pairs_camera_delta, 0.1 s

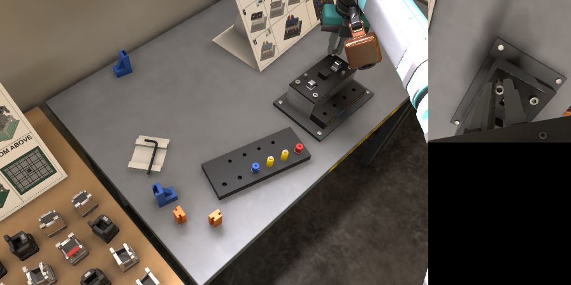R 316 -245 1009, 0 55 84, 100 7 -4, 12. Camera 823, 0 -54 -84

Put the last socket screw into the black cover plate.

position x=+0 y=+3 z=+4 grip=-12
